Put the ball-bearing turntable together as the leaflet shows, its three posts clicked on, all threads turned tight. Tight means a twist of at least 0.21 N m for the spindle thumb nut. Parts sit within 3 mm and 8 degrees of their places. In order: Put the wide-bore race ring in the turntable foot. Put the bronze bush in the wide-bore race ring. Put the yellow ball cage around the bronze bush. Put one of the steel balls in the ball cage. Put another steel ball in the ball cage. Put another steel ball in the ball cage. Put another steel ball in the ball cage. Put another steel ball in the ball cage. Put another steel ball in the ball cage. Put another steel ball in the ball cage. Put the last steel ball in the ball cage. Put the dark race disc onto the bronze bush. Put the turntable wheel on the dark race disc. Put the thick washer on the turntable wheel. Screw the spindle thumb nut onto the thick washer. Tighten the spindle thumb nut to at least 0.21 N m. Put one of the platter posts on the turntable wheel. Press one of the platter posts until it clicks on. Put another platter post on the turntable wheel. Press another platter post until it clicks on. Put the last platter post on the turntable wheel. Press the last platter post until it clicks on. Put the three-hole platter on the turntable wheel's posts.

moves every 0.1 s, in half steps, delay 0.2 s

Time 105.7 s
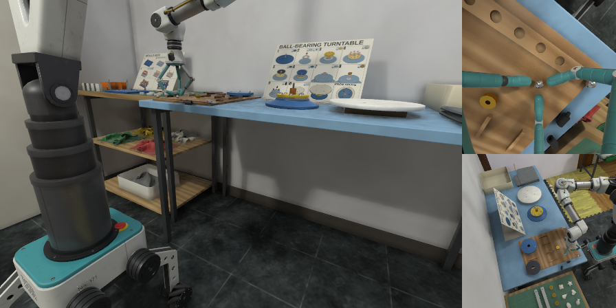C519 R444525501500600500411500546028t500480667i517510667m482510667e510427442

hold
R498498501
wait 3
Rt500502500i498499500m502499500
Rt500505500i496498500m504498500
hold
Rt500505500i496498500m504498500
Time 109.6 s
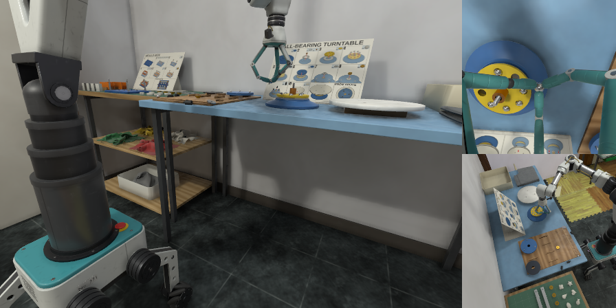C519 R542508464499600500445500584011t500489666i511506666m489506667e535426372

hold
R503496497499502498500
hold
hold
hold
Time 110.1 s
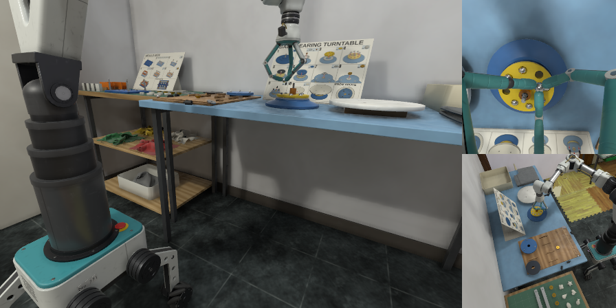C519 R551507460500600500449500586011t500489666i511506666m489506667e535425370

hold
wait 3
R496518499
R496540499
R496550499
R498548501
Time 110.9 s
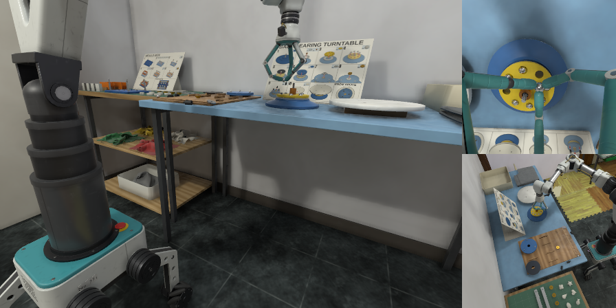C519 R551508461500600500449500586011t500489666i511506666m489506667e535426370

R498540501
R498534499502500499500
R498522499
R498510499
Rt500504498m507497496
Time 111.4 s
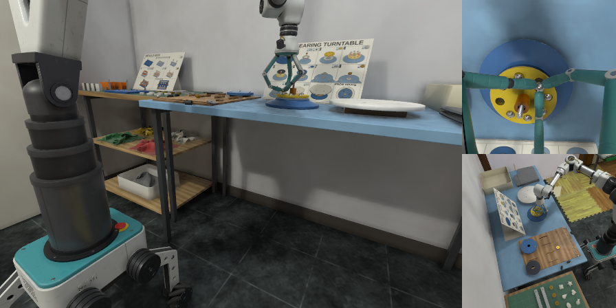C519 R551517461500600500449500586011t500489666i511506666m489506667e535429371

hold
hold
Rt500503499i495497497m505498497
Rt500501499i498499499m502499499
Rt500499500i501500500m499500500
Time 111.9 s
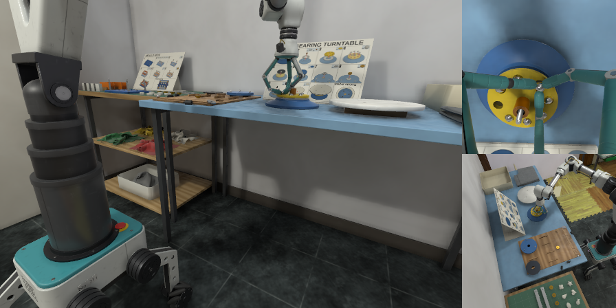C519 R551519461500600500449500586011t500489666i511506666m490506666e535429371

Rt500499500i501501500m499501500
Rt500498500i502501500m498501500
Rt500498500i502501500m498501500
Rt500494500i505503500m495503500
Rt500494500
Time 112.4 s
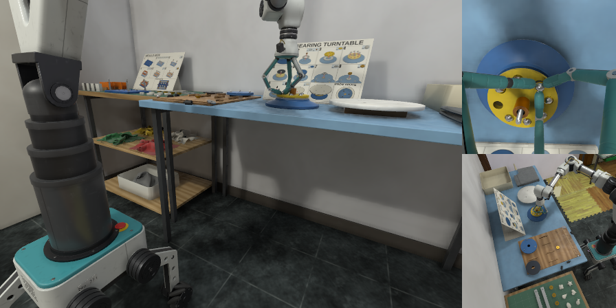C519 R551519461500600500449500586014t500488667i512507667m488507667e535429371

Rt500495501i503502501
hold
R496494499m499500501
R496474499
R492450500500496500500
R475436507501480502500e499480502
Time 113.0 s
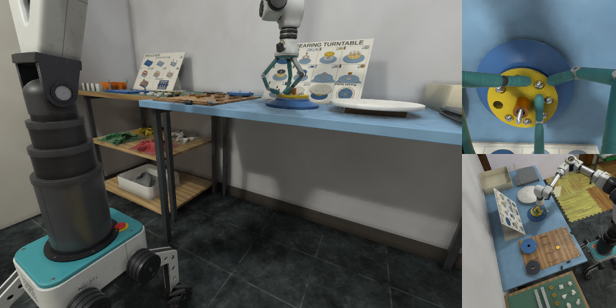C519 R551519461500600500449500586027t500480668i517510668m483510667e535429371

R450438514501460502500e498476509
R418458525501434504500
R391482533502414506500
R375500537504400507500
R368508541505394509500
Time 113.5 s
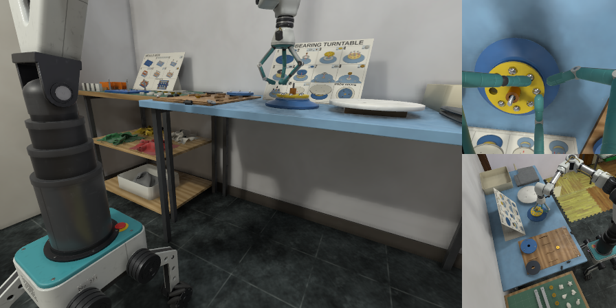C519 R545509462499600501436499577028t500480668i517510668m482510668e535426371

R362510543505392509500e500498554
R359510544503392510500e499494565
R360510543501390510500e495490580
R362510543498390509500
R367510543496390509500
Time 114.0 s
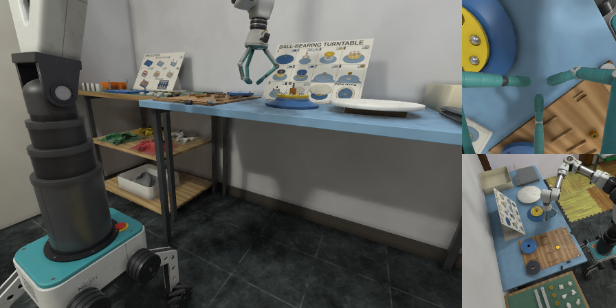C519 R520511470493600500402493517028t500480668i517510668m482510668e535425380

R365510544494392508500
R365510544494392508500e473498620
R363510544494392508500
R360510543494392508500
R360510543494392508500
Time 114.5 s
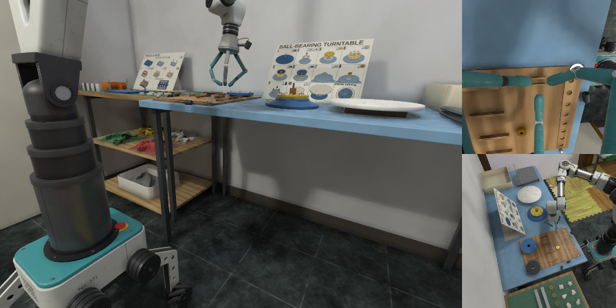C519 R493513478491599491416487447028t500480668i517510668m482510668e532424401

R364512542494392508500e442510626
R364510542494392508500e430510628
R362510541493390504500e416508631
R354512543492390500500e399510636
R352512543491390498500e388512633
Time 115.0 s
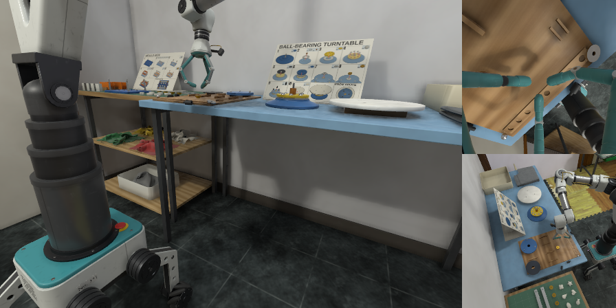C519 R468515486496598481474481405028t500480668i517510668m482510668e522425427

R352512543493392496500e377514626
R356510540493394496500e372514613
R361510537493396496500e372514598
R376510532493406498500e385512578
R395508525495420497500
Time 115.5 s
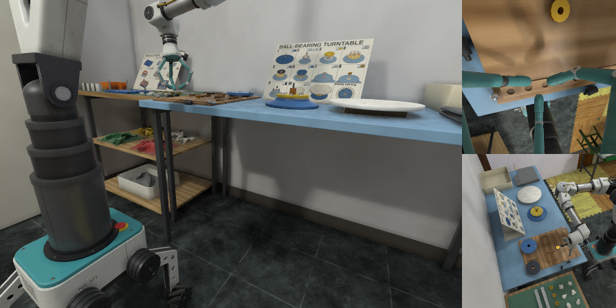C519 R441518495513597478544475414028t500480668i517510668m482510668e499427452

R420506520498440499500
R444502514498458499500
R467500507500474500500
R484500502
hold
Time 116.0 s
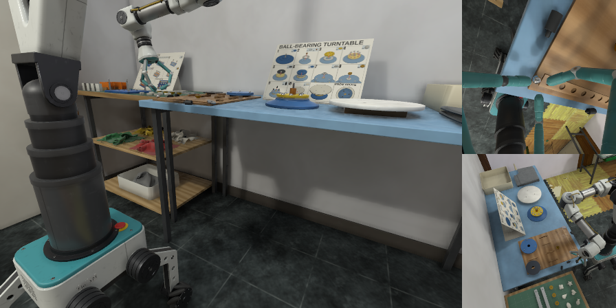C519 R422520500525596484580471448028t500480668i517510668m482510668e480428465

hold
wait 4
R500500500
hold
hold
R499500498505520503500
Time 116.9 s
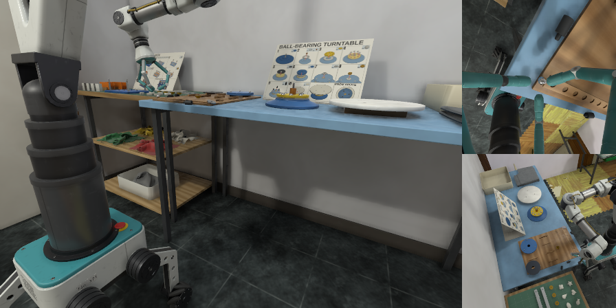C519 R421520501525596486583471453028t500480668i517510668m482510668e479429465

R503500497510540506500
R507502496517566510500
R509504493520584513500e558506469
R509506493523594514500
R508506492525598516500
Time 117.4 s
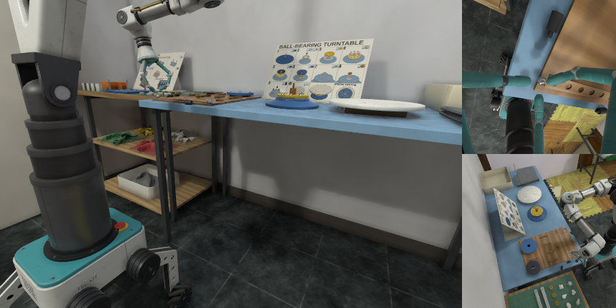C519 R421520501519597487572477434028t500480668i517510668m482510668e482430464

R508506492525596514500
R508506492523592514500
R506508492518574512500
R502514493513552509500e533512476
R501522496507530504500
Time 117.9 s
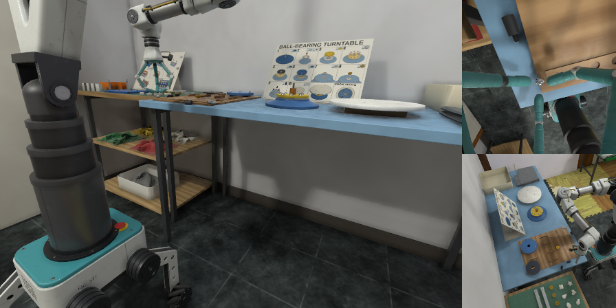C519 R422522500503600496519495402028t500480668i517510668m482510668e495431456

R499528498
R498522499
hold
hold
hold
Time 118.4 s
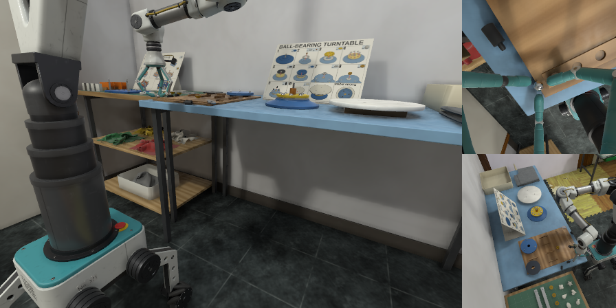C519 R422526499500600500501500400028t500480668i517510668m482510668e499434453

hold
R498498501t500505500i496498500m505497500
hold
Rt500505500i496497500
Rt500505500i496497500m505497500
Rt500505500i496497500
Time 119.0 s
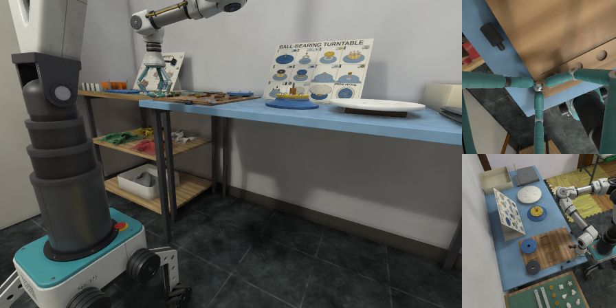C519 R422527499500600500501500400019t500485668i514508668m487508668e499434453

Rt500505500i495498500m505497500
Rt500501499i498499499m502499499
Rt500503497i495498496m505497496
Rt500506495i493496494m508495494
hold
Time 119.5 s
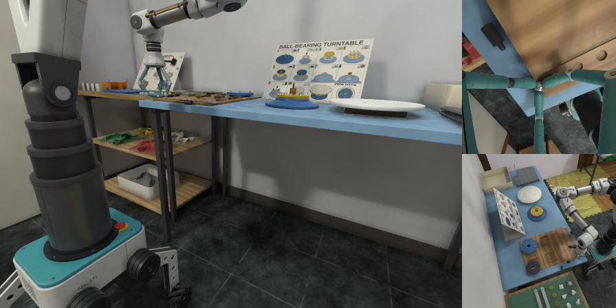C519 R422527500500600500501500400012t500488668i511506668m489506669e499434453

R498494499i493496496
R498486501t500505498
R500470500
R508450498
R528432490500502500500
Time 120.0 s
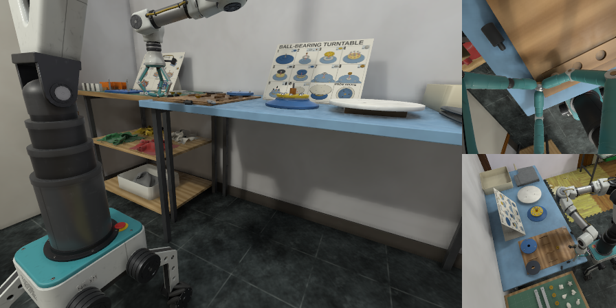C519 R422526500500600500501500400011t500489666i511506667m490506667e499434453

R564418482500506500500
R600412470500510500500
R629408464500514500500e588446399
R650416458500514500500
R662428455498514499500
